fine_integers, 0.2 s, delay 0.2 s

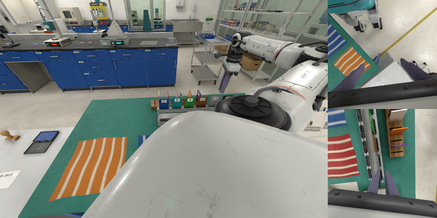R 81 -752 181, 0 1 -100, 29 -96 -1, 18. L 405 173 338, 0 0 -100, 0 100 0, 128. Base. Head -62 42. Camera 109 -74 552, 35 -66 -67, -88 -47 0
8098,-75161,18089,-31018,-4601,28,1789,40542,17253,33790,-30,31409,-12,12800,0,0,0,-10824,7314

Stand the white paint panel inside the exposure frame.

13360,-74266,18088,-31349,4,52,1789,40565,17281,33770,-30,31412,-15,12800,-4,1,-1,-10814,7313
